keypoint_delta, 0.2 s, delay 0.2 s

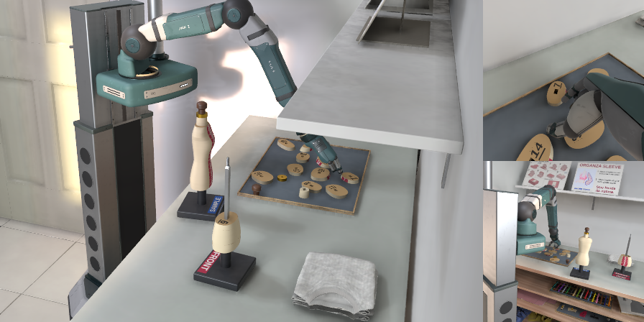R 337 817 1761, 45 75 49, 38 34 -86, 33, tips 15 14 124, 15 80 126, 6 43 74. Base. Camera 861, 1 42 91, 100 -3 0

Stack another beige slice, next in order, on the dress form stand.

R538485497435528493457525493t500498500i500501500m500500499 B500500500
